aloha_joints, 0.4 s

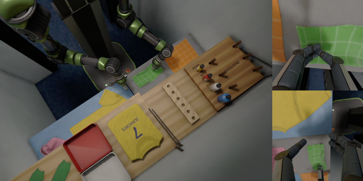R joints -42 -14 112 152 68 47, 366 -27 112, 0 0 -100, -100 1 0, 60, tips 0 -39 145, 12 38 147, -12 38 147. L joints 22 -7 86 37 -94 68, 380 270 -3, 0 0 -100, 4 -100 0, 0, tips 0 0 143, 12 0 146, -12 -1 146. Torso joints 679. Base. Camera 664 -109 1376, -16 10 -98, 57 82 0
[0.383, -0.124, 1.499, 0.650, -1.634, 1.180, 0.00, 0.000, 0.000, 0.143, 0.012, 0.000, 0.146, -0.012, -0.001, 0.146, -0.737, -0.248, 1.948, 2.650, 1.193, 0.813, 0.48, 0.000, -0.039, 0.145, 0.012, 0.038, 0.147, -0.012, 0.038, 0.147, 0.679, 0.000, 0.000, 0.000]

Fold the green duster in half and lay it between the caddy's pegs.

[0.382, -0.134, 1.543, 0.652, -1.660, 1.201, 0.40, 0.000, 0.037, 0.145, 0.012, -0.037, 0.147, -0.012, -0.037, 0.146, -0.737, -0.248, 1.948, 2.650, 1.193, 0.813, 0.48, 0.000, -0.039, 0.145, 0.012, 0.038, 0.147, -0.012, 0.038, 0.147, 0.679, 0.000, 0.000, 0.000]
